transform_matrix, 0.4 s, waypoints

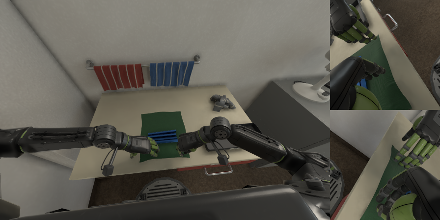R 268 -119 816, 0 0 -100, 3 100 0, 0, tips 16 42 123, 24 57 126, 4 50 125, -10 41 61, -21 40 55. L 275 73 817, 1 0 -100, -1 100 0, 96, tips 15 12 123, 21 -102 125, 4 -106 125, -13 -107 122, -28 -104 102. Base. Head -6 50. Camera 97 -8 1357, 63 -6 -77, -10 -100 0
right matrix: -1.000 0.031 0.005 0.268 0.031 1.000 0.004 -0.119 -0.004 0.004 -1.000 0.816; gripper: 0.000; thumb: 0.016 0.042 0.123; index: 0.024 0.057 0.126; middle: 0.004 0.050 0.125; ring: -0.010 0.041 0.061; little: -0.021 0.040 0.055
left matrix: -1.000 -0.014 0.015 0.275 -0.014 1.000 0.001 0.073 -0.015 0.001 -1.000 0.817; gripper: 0.096; thumb: 0.015 0.012 0.123; index: 0.021 -0.102 0.125; middle: 0.004 -0.106 0.125; ring: -0.013 -0.107 0.122; little: -0.028 -0.104 0.102
base: 0.000 0.000 0.000
head: -0.099 0.880

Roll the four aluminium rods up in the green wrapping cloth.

right gripper: 0.096; thumb: 0.016 -0.013 0.123; index: 0.021 0.100 0.126; middle: 0.003 0.103 0.127; ring: -0.013 0.100 0.123; little: -0.028 0.097 0.106
left thumb: 0.016 0.012 0.123; index: 0.021 -0.106 0.124; middle: 0.003 -0.107 0.125; ring: -0.013 -0.106 0.121
head: -0.097 0.879
